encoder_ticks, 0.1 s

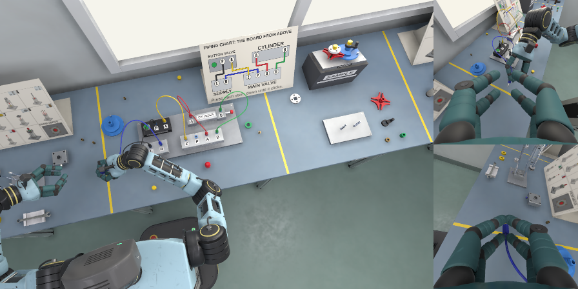R joints 35 7 -44 103 59 -76 43, 423 137 141, 3 78 -63, 96 15 23, 0, tips 19 -6 131, 19 6 131, -19 8 132, -19 -9 132. L joints -2 61 29 130 109 -80 62, 403 234 290, 37 -72 -58, -89 -45 0, 17, tips 19 17 131, 19 -17 131, -19 -17 131, -19 17 131. Torso joints 673. Base. Camera 113 -252 1302, 27 -6 -96, -22 -98 0
2442,2127,1547,3215,2719,1182,2541,0,19,-6,131,19,6,131,-19,8,132,-19,-9,132,2022,2741,2376,3523,3284,1142,2758,17,19,17,131,19,-17,131,-19,-17,131,-19,17,131,673,0,0,2048

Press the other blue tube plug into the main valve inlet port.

2486,2249,1557,3317,2727,1098,2440,0,19,2,127,19,-7,125,-19,-6,125,-19,7,126,2022,2742,2376,3523,3283,1142,2759,18,19,17,131,19,-17,132,-19,-17,131,-19,17,131,673,0,0,2048
